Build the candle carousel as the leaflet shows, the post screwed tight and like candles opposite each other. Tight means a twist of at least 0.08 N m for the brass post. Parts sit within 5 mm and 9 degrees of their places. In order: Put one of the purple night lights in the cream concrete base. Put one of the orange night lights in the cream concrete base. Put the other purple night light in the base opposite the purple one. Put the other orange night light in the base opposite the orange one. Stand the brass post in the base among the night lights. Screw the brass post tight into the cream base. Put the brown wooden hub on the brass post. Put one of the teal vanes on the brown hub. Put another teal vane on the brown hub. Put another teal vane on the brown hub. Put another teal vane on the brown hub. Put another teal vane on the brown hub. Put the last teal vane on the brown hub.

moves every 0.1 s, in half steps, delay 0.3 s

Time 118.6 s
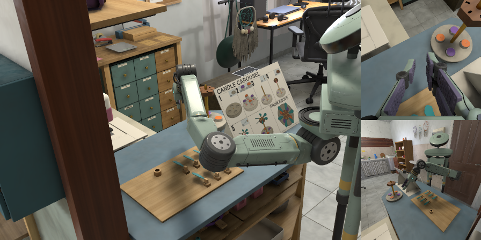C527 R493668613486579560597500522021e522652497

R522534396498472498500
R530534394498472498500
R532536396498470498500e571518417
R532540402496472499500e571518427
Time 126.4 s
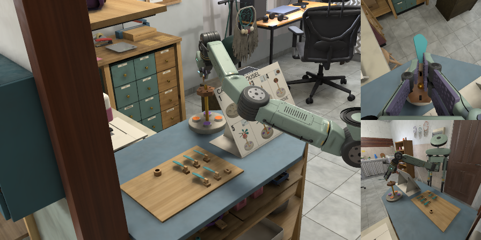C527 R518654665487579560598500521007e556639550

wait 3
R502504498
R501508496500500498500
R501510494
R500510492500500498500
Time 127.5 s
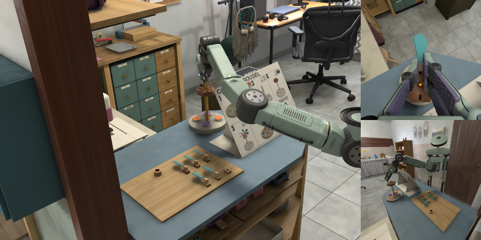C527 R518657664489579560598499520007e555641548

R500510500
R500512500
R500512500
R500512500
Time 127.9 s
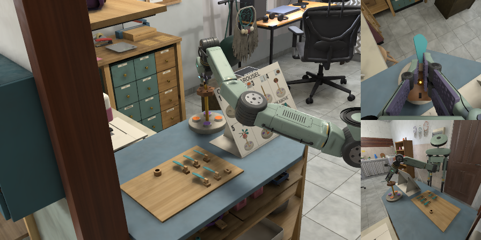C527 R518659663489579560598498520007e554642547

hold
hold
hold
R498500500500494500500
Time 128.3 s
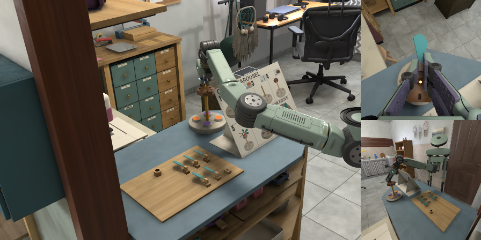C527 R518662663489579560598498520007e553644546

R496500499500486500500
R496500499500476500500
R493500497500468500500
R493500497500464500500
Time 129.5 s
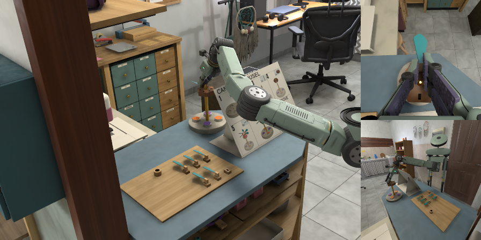C527 R515662661460579546573497568007e557635548

R495500493500462500500e512502532
R496500493498464500500e517496533
R499500494498466500500
R499500496500472500500
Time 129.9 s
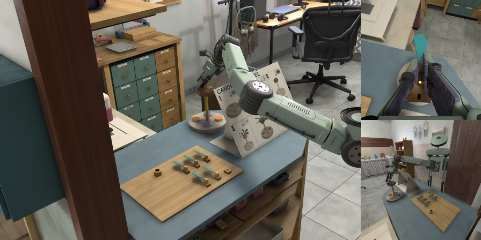C527 R514662660450579535555497584007e559634552

R497500496500482500500
R500500498500492502500
R500500500
R500500500500500500500
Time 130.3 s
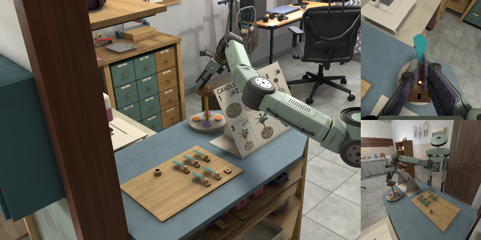C527 R514662659444580522534498594007e562634559

hold
R500500500500500500510
R500500500500500500506
hold
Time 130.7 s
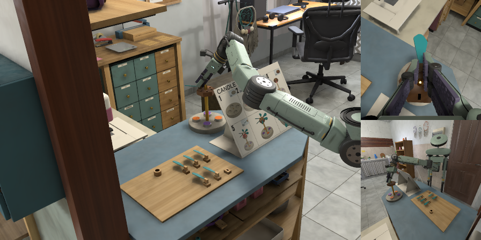C527 R514662659442579520530498595007e563633559

hold
hold
hold
R500480500
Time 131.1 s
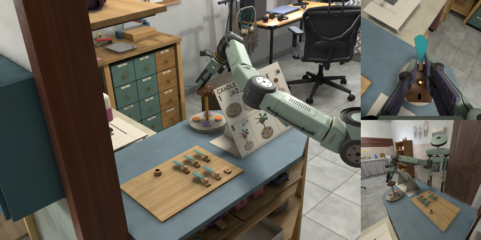C527 R514662659443579520530498595013e563633559

R498462498500500500507e507494507
R486450482500504500500e499496494
R468458463498510500500e483508475
R443476440500514500500e466512443
R430498424500516500500
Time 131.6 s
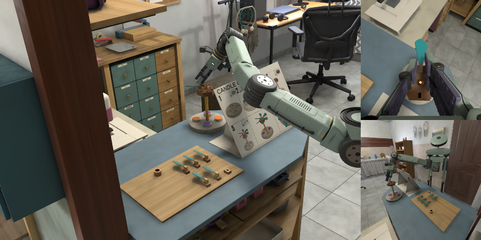C527 R513655658443579521531498595019e563632560

R424510415500516500500
R424514413498516500500
R431514410498516500500
R440516404500518500500
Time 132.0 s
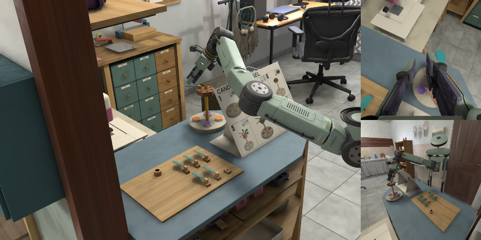C527 R502653645445579526540498592020e558634550

R461516398500518500500
R481518394500520500500
R510518394498520500500
R532518394498520498500
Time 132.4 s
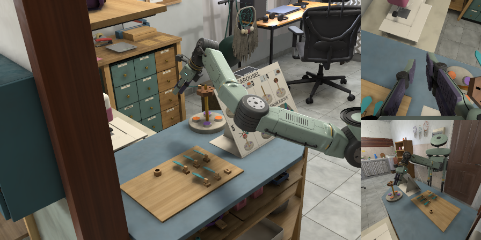C527 R488656626448579532551499586020e552638530

R554514404500518498500
R567516407500518498500
R577516414498516498500
R578520419498516498500
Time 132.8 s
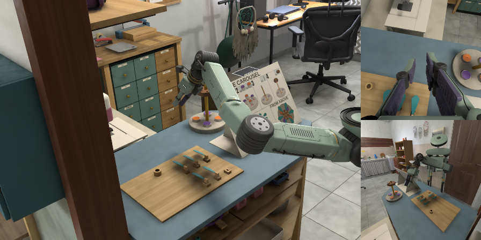C527 R491659604453579538563500578020e551643506

R575534424498514498500
R566556432497512496500
R548582452497510496500
R526602475
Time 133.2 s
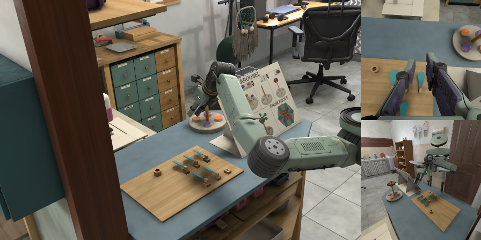C527 R509664584457579544572500570020e559651478

R510608490
R504596497
R502570502
R500546500
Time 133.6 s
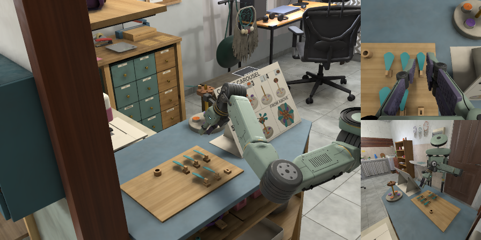C527 R515683577460580545575500566020e564663467

R500526500
R502514500
hold
hold
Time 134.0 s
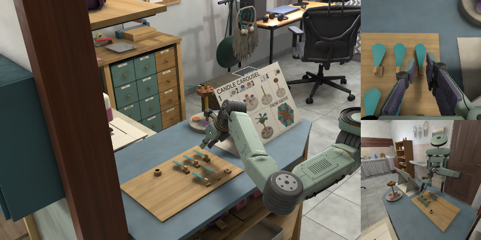C527 R515694577460580545575500566020e565669466

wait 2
R498500500
hold
R498500500
hold
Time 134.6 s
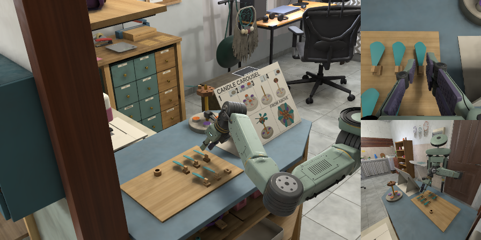C527 R516695577460580545575500566020e565669466

hold
R500516500500502500500
R502534500
R502542500
R500536500
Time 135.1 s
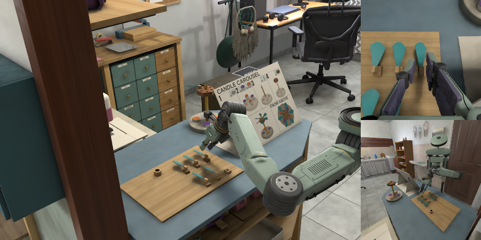C527 R515695577460580545575500566020e565669466

R500522500
hold
hold
R500500500500500500480
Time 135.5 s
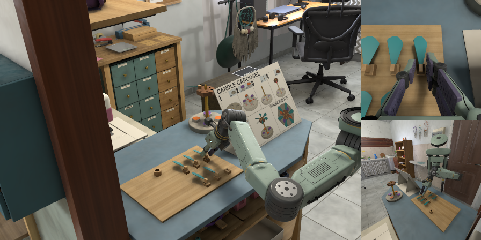C527 R515703577461580545575500566020e566674465

hold
hold
hold
hold
hold
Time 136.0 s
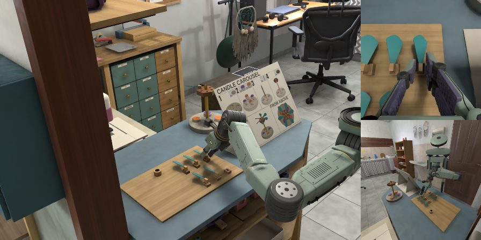C527 R516703577461580545575500566016e566674465

hold
hold
hold
hold
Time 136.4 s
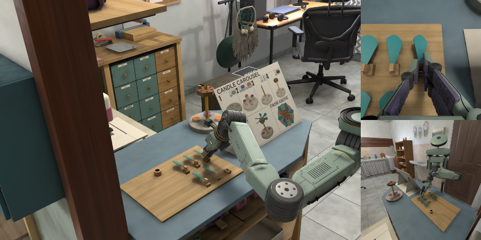C527 R515703577461580545575500566007e566674465

R500482500
R500464500500502500500
R497440505500504500500
R491426516502506500500
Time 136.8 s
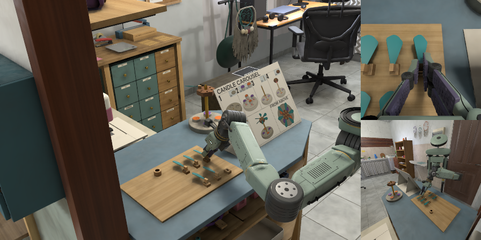C527 R515702577461580545575500566007e566674465

R476426542502510500500
R460432567500512502500
R452444585500512502500
R449450592502512502500
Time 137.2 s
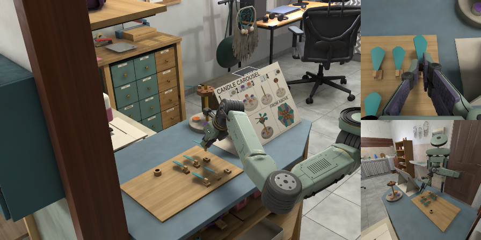C527 R514690579462580547578499563007e564668467

R449454592502512502500
R449456592502512502500
R449456592503512504500
R450456589503512504500
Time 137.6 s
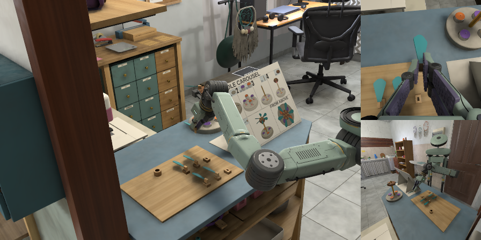C527 R504678597467580551583499556007e555660483

R453454593502514502500
R462454595500514502500
R473454599501514504500
R487452600503514504500
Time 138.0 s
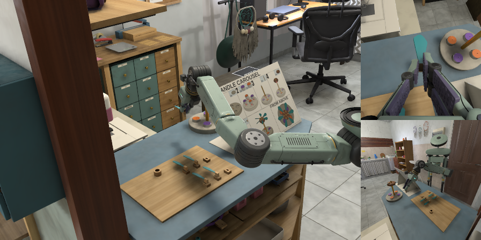C527 R494669616472579554588499547007e549655504

R508452600503514504500
R527454595503514504500
R551458584503514504500
R572464575500514502500
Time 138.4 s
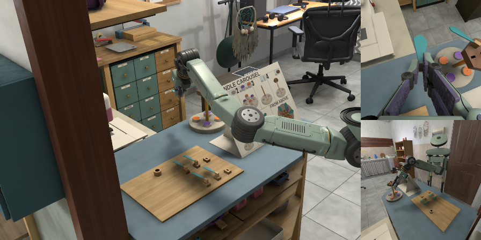C527 R490658639479579558593499536007e550646535

R585468567500512502500
R588476562502512500500
R580496554502512500500
R566516544500510500500
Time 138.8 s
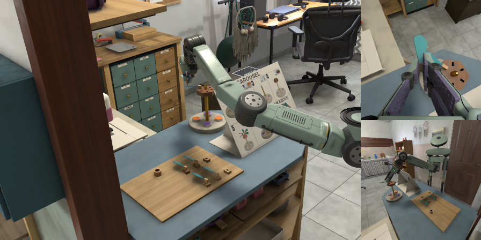C527 R501651654483578560596500527007e554642546

R540528527500506500500
R519528513
R504522501
R500512500
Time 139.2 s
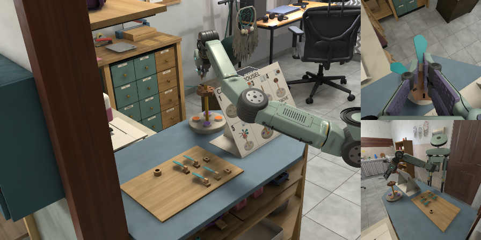C527 R517651664487578562598500520007e556641550

hold
R500502500
hold
hold
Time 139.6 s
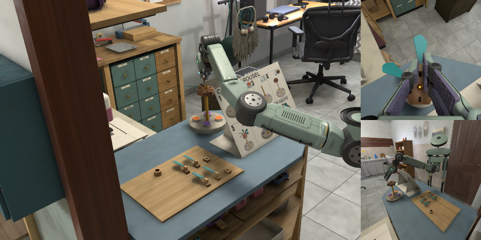C527 R518654665488577562598500520007e555644549

hold
R499504496500502500500
R499508494500502498500
R499510494
R501510494500502498500
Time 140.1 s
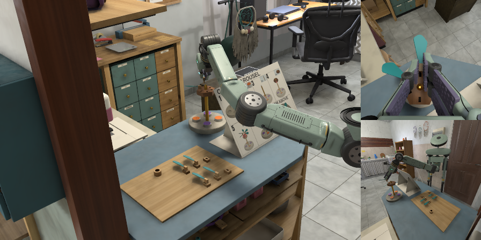C527 R518655665488577562598500520007e554644549

R501510494500502498500
R501510494
R501510496500502498500
R500512498
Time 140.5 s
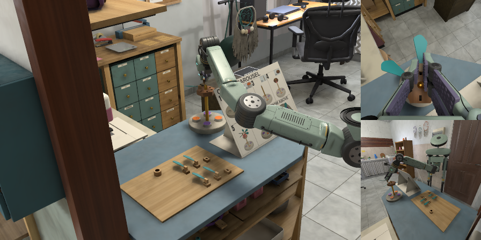C527 R518657664489578562598499518007e554645548

R500512498
R500512498
R500512500
R500512500
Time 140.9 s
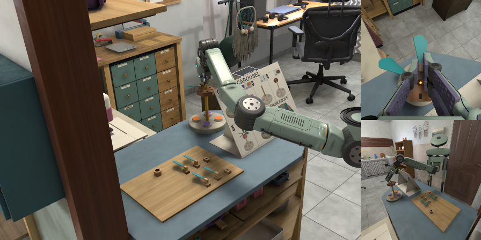C527 R518659663491578562599498517007e553647547

R500508500
hold
hold
R500502500500492500500e498506500
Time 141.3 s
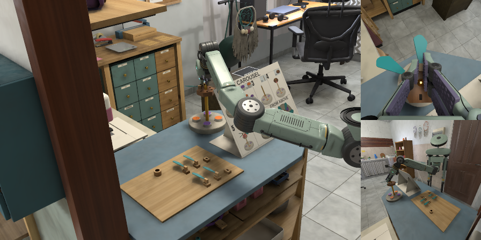C527 R518661663491578562599498517007e552648546

R498502498500484500500
R494500499500476500500
R491498498500470500500
R493500497500464500500
